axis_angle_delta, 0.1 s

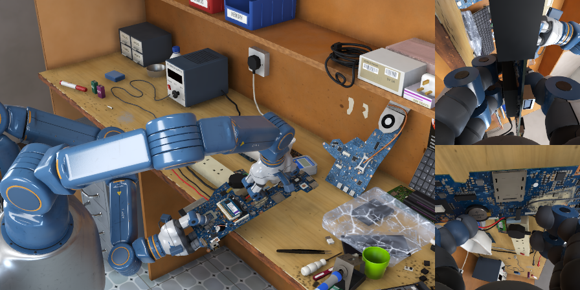R 571 -293 928, 26 32 -91, -96 23 -19, 53, tips 0 -41 109, 16 35 110, -15 35 110. L 401 -242 844, 86 -40 32, -34 2 94, 7, tips 0 19 115, 17 -12 120, -16 -10 119. Camera -288 -1274 1800, 50 70 -50, 81 -59 -2

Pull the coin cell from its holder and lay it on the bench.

right position: -0.4 0.3 -0.2; rotation: -0.82 0.55 -0.15 3.4; gripper: 3.8; thumb: 0.0 1.4 -0.4; index: 0.0 0.0 0.0; middle: 0.0 0.0 0.0
left position: 0.6 0.0 0.4; rotation: -0.25 -0.93 0.28 0.5; gripper: 0.0; thumb: 0.0 -2.0 -1.4; index: 0.1 2.4 -1.7; middle: -0.1 2.2 -1.6
